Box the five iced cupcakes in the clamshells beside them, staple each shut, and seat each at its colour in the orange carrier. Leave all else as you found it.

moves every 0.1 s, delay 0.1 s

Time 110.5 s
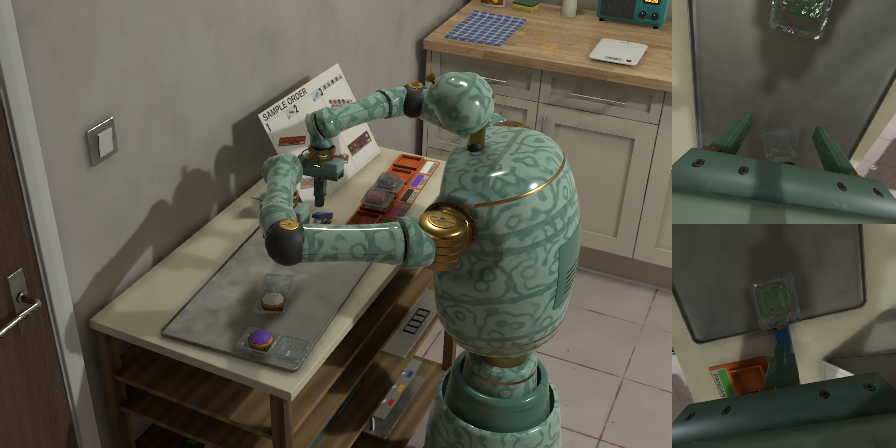C532 R485799758494599485408500540000e549746806 L464800703500600501592501460084e472746633

L486499460
L490499472
L495499486
hold
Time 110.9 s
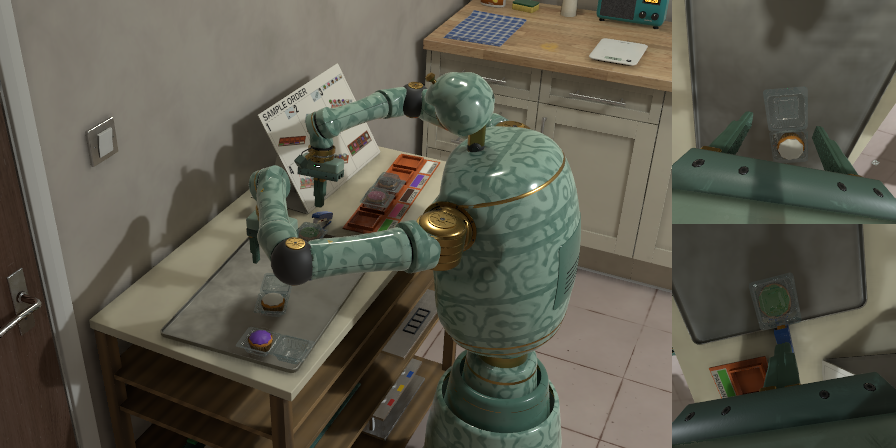C532 R485799758494599486408500540000e548746806 L459800688500600501592500460084e476747618

hold
L501500500
R501501500
R501509500
R501518500
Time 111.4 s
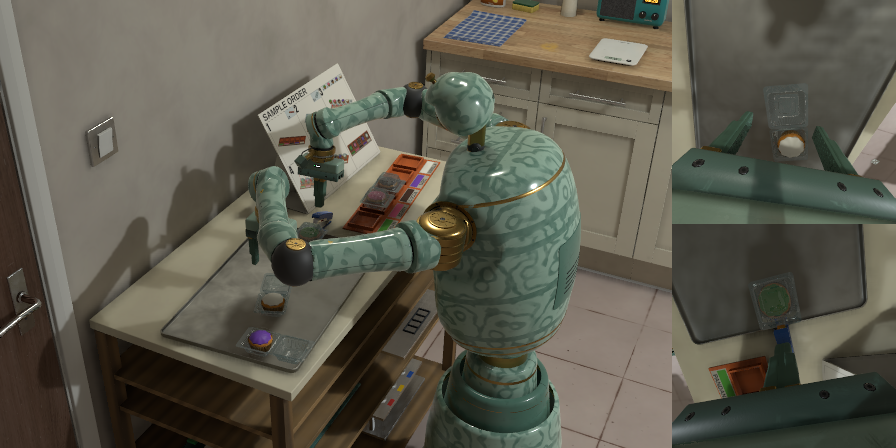C532 R485800758494599486408500540000e549746806 L459800687500600500592500460084e476747617

R499519497
R497517493
R497514492501501501500
R498514494
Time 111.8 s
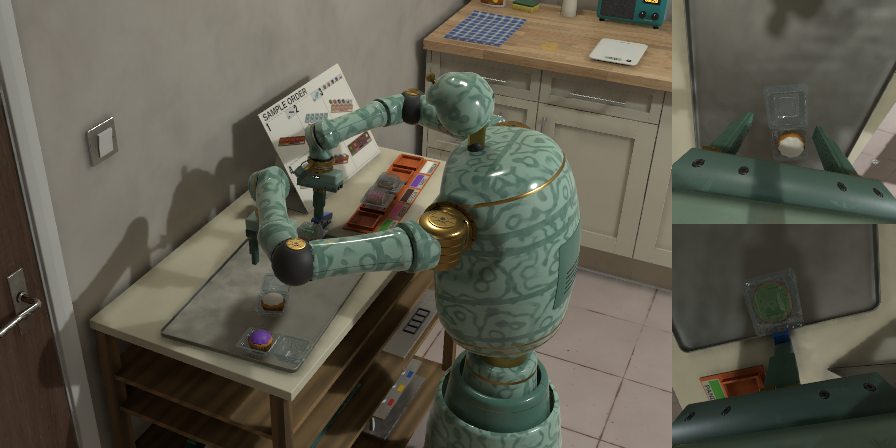C532 R484808757494599486409500540000e547750805 L459800687500600500592500460084e476747617

R499515496500500500500e498505497
R499517497
R500510498
R501501500
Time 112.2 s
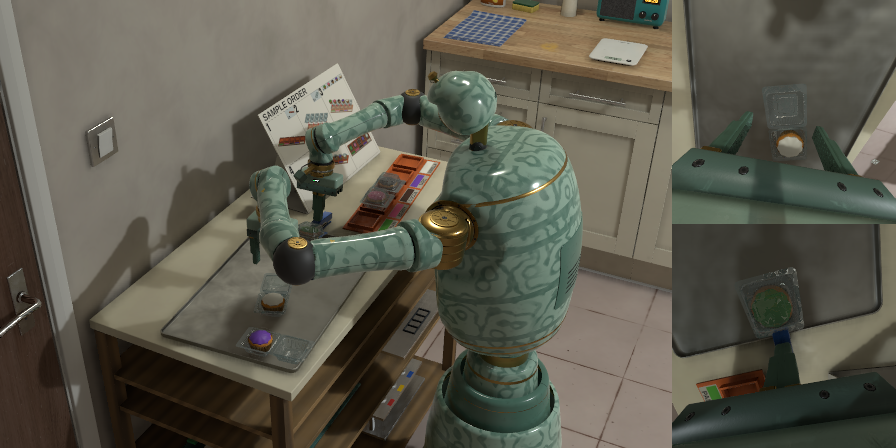C532 R484809756493599487409499541000e547750804 L459800687500600500592500460084e476747617

R503492504
R504485505500500500500
R499483495503500499500
R493488481505500498500
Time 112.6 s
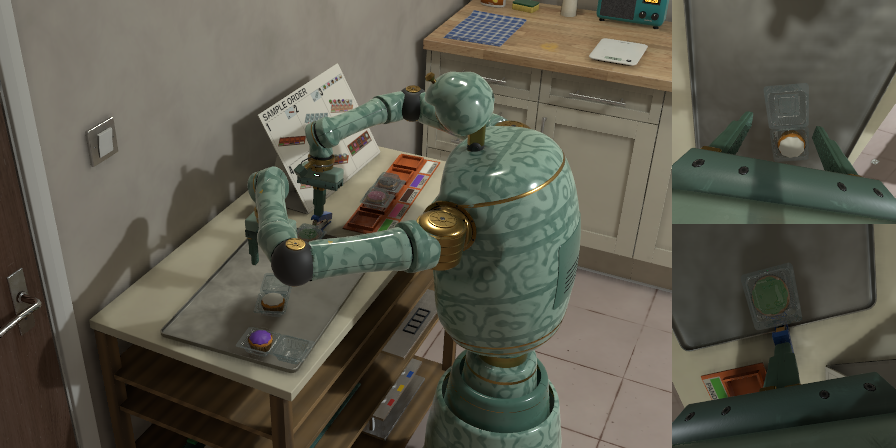C532 R485804757494599488409499541000e548748805 L458800687500600500592500460084e476747617

R489492473507500497500
R489493474507500497540
R491492477506500497540
R493494480505500498540
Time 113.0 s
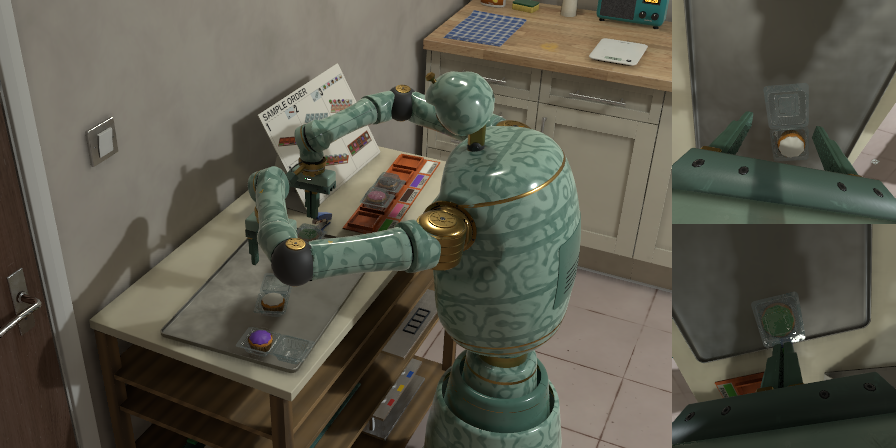C532 R480801747498600497409500541018e540743794 L458800687500600500592500460084e476747617

R495496488503500499540
R498498496501500500540
R501500500500500500516
R501500500
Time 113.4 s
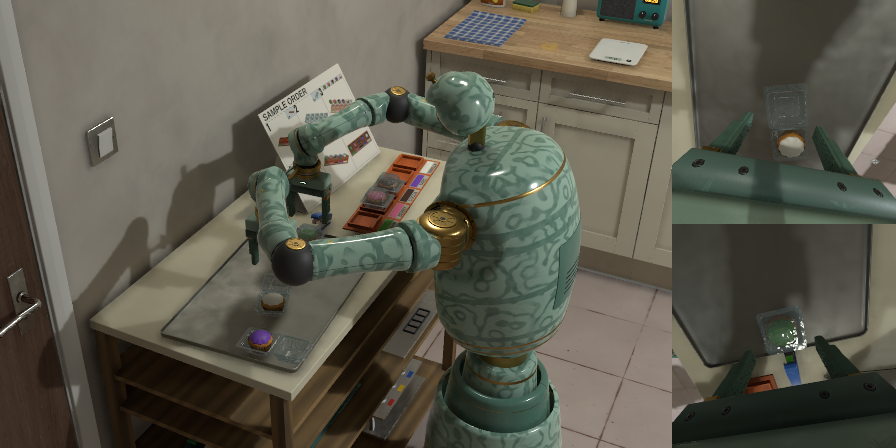C532 R478800743500600500409500541088e536740786 L458800687500600500592500460084e476747617

hold
hold
hold
R500512497 L501500504500508501500
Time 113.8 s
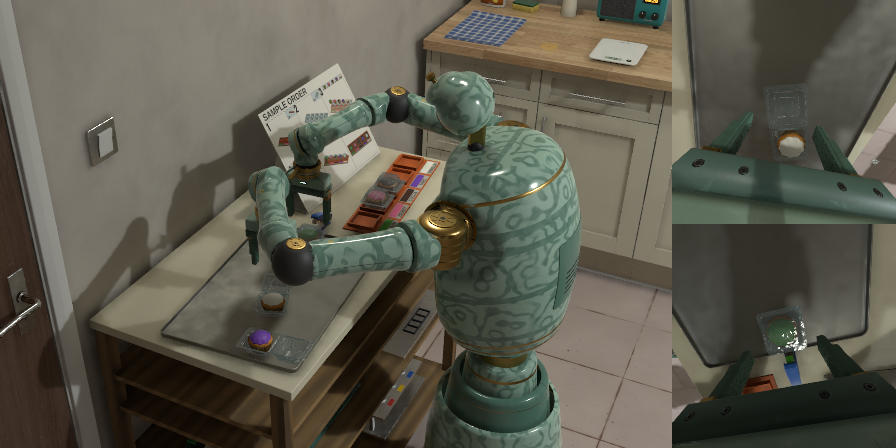C532 R479800743500600500409500541088e536740786 L458800687500600500592500460084e476747617

R498524494499501501500 L503501508500517501500
R498529496 L504502512500526500500
R499526499 L505502515500533500460
R500519500 L506502517500537501460
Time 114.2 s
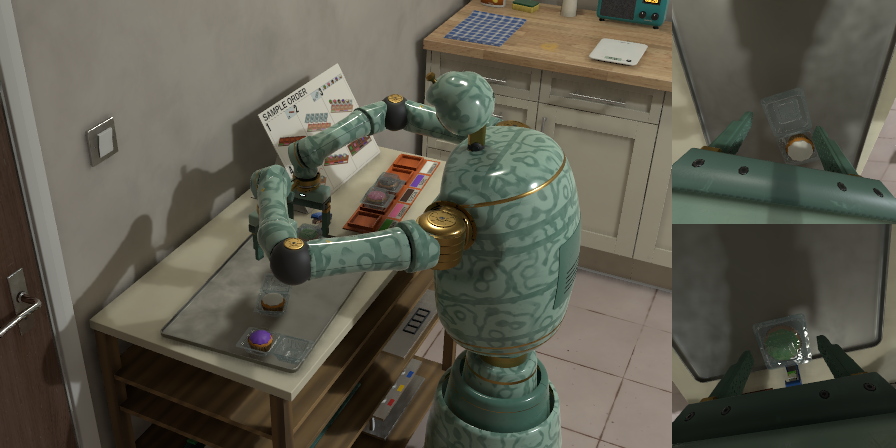C532 R478809741500600500409500541088e535746786 L459801691500600500577500436084e475749619

R500511500500500500483 L506502517500538501460
R501505500 L506502517500539501475
L506502518500539500500
L506503517500537500500
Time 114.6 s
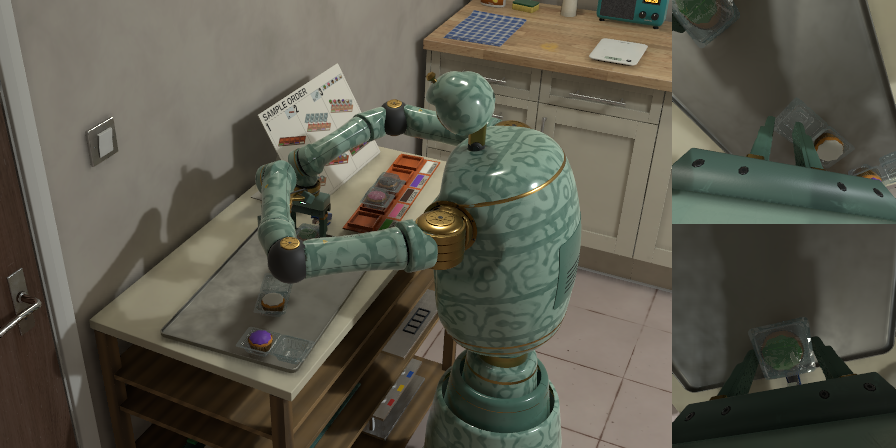C532 R478813741500600499409500542073e534749786 L462802699500600500530500405026e474753626

L505502516500535501500
L504502513500528501500
R500500499 L503501509500520501500
R498494494 L502501504500510500500
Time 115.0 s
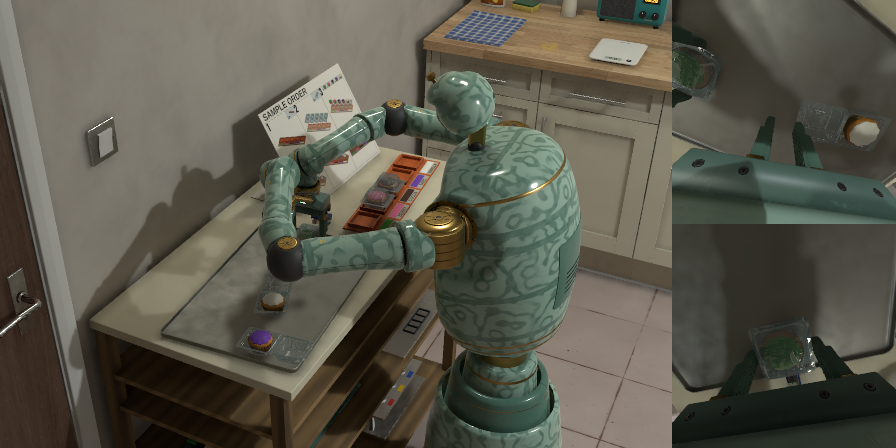C532 R478813741500600499409500542073e534749786 L464803705500600500485500401026e472756633

R496485489 L501499501
R497467490
R502456497500502500500
R514462508500515500500
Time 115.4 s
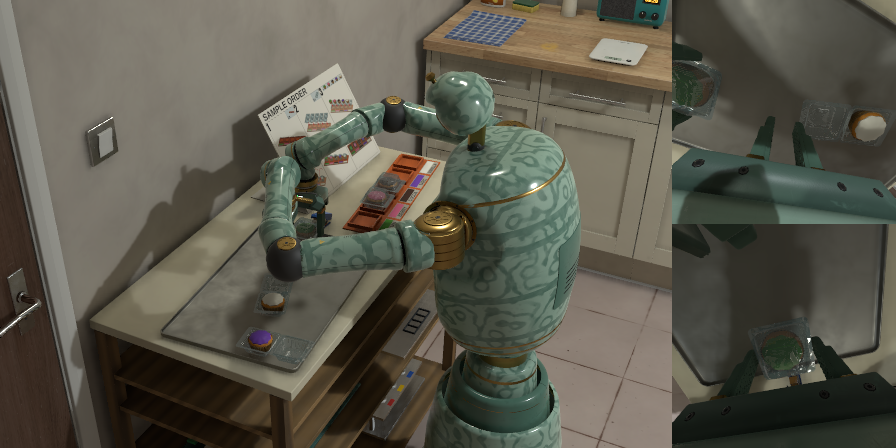C532 R476804738500600499409500542073e533745783 L464803705500600500479500402026e472757634

R527478518500529500500
R534492525500538500500
R537498527500541499500
R538500527500542499500
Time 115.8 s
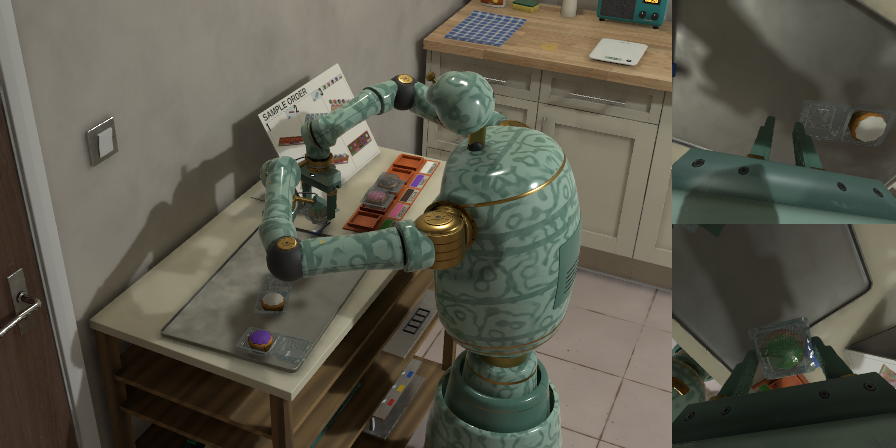C532 R487796746499600500434499576074e540734792 L464803706500600500480500402026e472757634

R538500527500541499500
R539500527499542499500e534477524
R539500527499542499500e535480523
R537500527500541499500e535482520
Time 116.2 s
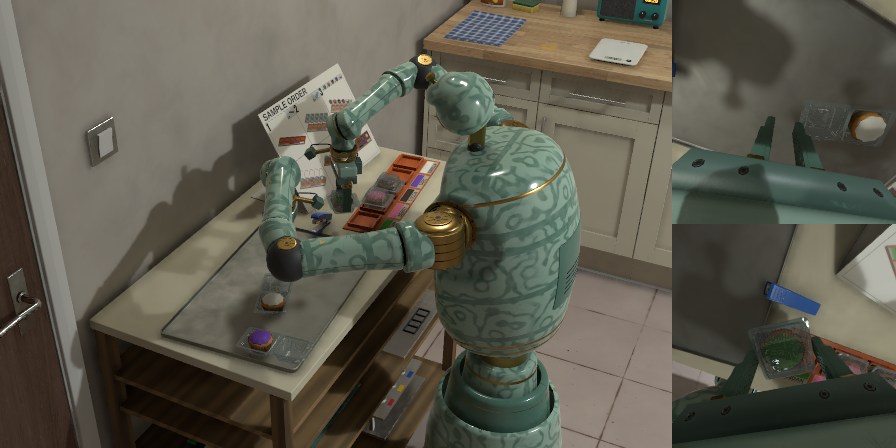C532 R503796757499600500489500599074e553725804 L464803705500600500480500402026e472757634

R535501525500538499500
R526509518500528499500
R516514511500517499500
R507511504500508499500
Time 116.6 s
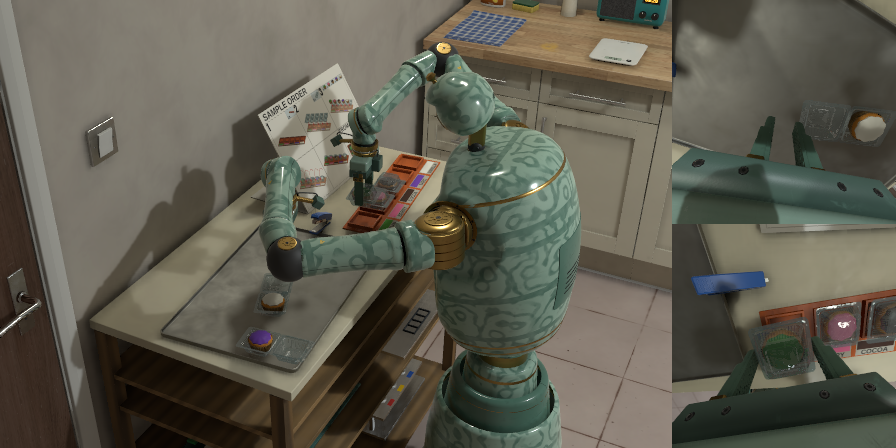C532 R515798766499600500535500594074e566720811 L464803705500600500480500402026e472757634

R503504501
hold
hold
R499512500 L497502501500495500500
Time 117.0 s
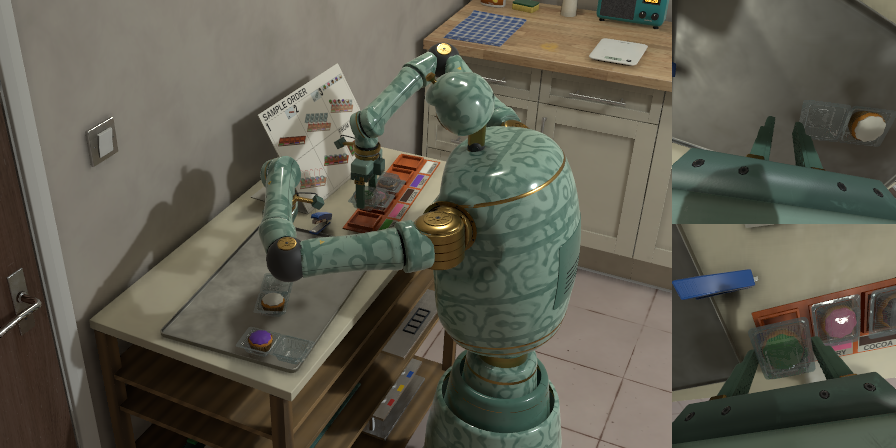C532 R516800767500600500539500592073e567720812 L464803705500600500480500402026e472757634

R498524500 L494506502500490500500
R498528500 L495518502500491500500
R498525500 L498527501
R499518500 L500527500
